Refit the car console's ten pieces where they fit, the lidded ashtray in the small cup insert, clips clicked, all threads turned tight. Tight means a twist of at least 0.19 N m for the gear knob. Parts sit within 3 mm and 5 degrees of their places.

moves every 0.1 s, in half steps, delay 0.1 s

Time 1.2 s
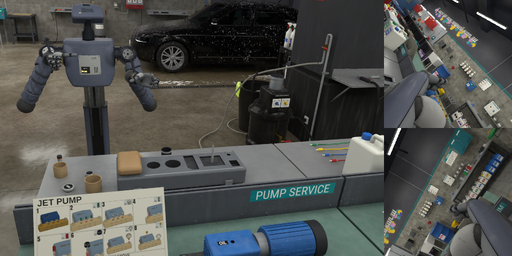C524 R354587637594484470470500405096t515488623i521606624m504606625r487607622l472604602e275664676 L444611636496493400400509503096t515512623i521394624m504394625r487393622l472396602e439677735

hold
B500500503
B499500509
B498500519
B498500529
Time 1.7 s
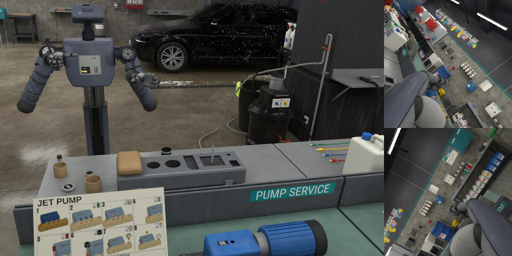C524 R356587637595484472471501404096t515488623i521606624m504606625r487607622l472604602e276664676 L446611638498493400400509502096t515512623i521394624m504394625r487393622l472396602e439677736

R503498503 L503500503 B497500538
R504500501 L503500503 B496500545
B496500553
B495500560
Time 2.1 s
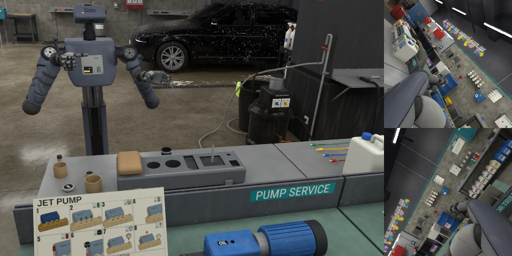C524 R371587641597484483483500401096t515488623i521606624m504606625r487607622l472604602e286664670 L460611653510493401401509490096t515512623i521394624m504394625r487393622l472396602e441677748

L501500502 B494500566
R501498502 B494500570
B494500574
B494500578
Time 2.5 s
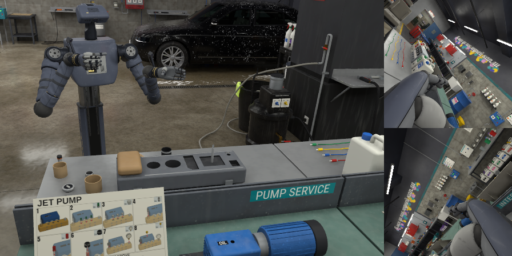C524 R398587654598484506507500400096t515488623i521606624m504606625r487607622l472604602e310664662 L482611686532493406406509467096t515512623i521394624m504394625r487393622l472396602e441677776

R500500500 B493499580
B493499581
L500498502 B493499581
B494499579
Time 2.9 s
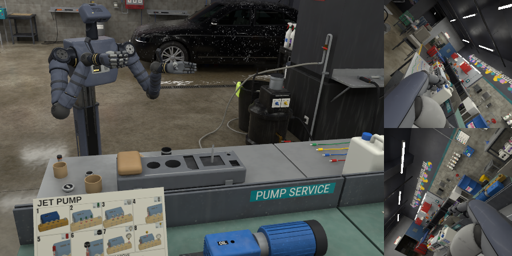C524 R422587673594484530531500405096t515488623i521606624m504606625r487607622l472604602e335664660 L496611725554493416417509445096t515512623i521394624m504394625r487393622l472396602e434677803

B494499577
B494499573
B494500568
B494500562
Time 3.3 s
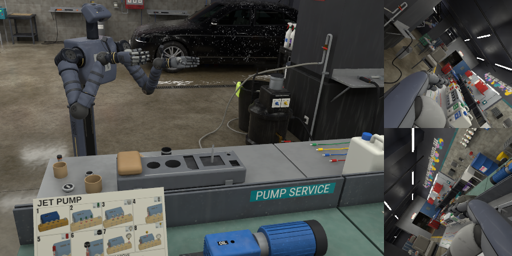C524 R438587693586484548549500413096t515488623i521606624m504606625r487607622l472604602e353664662 L500611759570493429429509430096t515512623i521394624m504394625r487393622l472396602e425677820

B495500557
L499500498 B496500550
B497500542
B497500533
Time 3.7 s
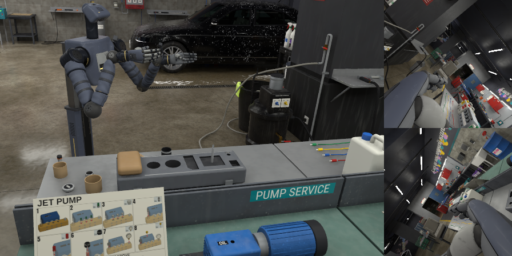C524 R447587712577484562563500422096t515488623i521606624m504606625r487607622l472604602e370664667 L498611787581493441442509419096t515512623i521394624m504394625r487393622l472396602e413677835

R499500498 B498500524
R497500497 L499498498 B499500515
R497500495 L499500496
B507500501
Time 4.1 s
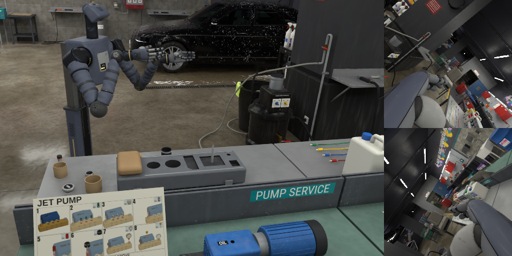C524 R450587719573484567568500426096t515488623i521606624m504606625r487607622l472604602e377664670 L496611797584493447448509415096t515512623i521394624m504394625r487393622l472396602e407677842

L501500496 B521500499
L507502498 B535500499
B546500499
R515506498 B554500499
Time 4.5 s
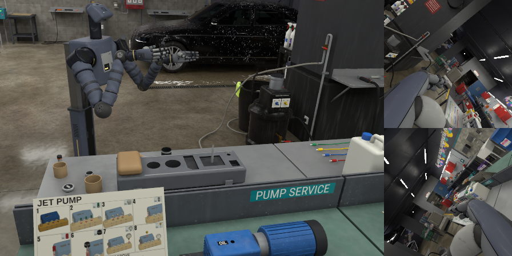C524 R459586716573484567568500426096t515488623i521606624m504606625r487607622l472604602e385664668 L505610794584493447448509415096t515512623i521394624m504394625r487393622l472396602e415677839

B559500499
B559500499
B555500499
B548500499
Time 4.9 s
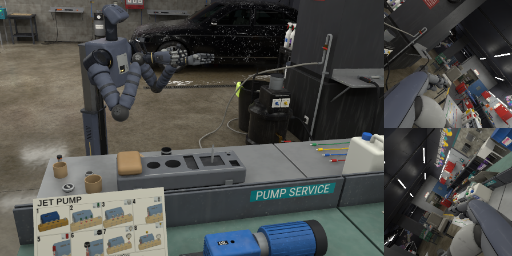C524 R485587708573484567567501426096t515488623i521606624m504606625r487607622l472604602e408664661 L531611786584493447447509416096t515512623i521394624m504394625r487393622l472396602e439677832

B537500499
B524500500
B510500499
B504500494
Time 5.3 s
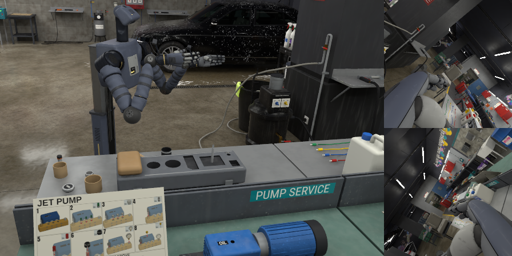C524 R499587704573484566567501426096t515488623i521606624m504606625r487607622l472604602e425664656 L546611781584493446447509416096t515512623i521394624m504394625r487393622l472396602e456677827

B506500482
B511499469
R510504492 L510504492 B517499456
R509504490 L509504490 B521499447
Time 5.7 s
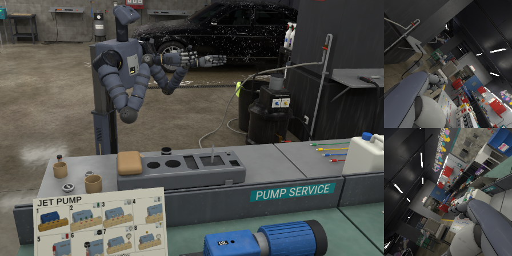C524 R496586696577484561562500422096t515488623i521606624m504606625r487607622l472604602e422664653 L548610770580493441441509419096t515512623i521394624m504394625r487393622l472396602e462677822

B525498439
L497498497 B527498432
B529498428
B530498426
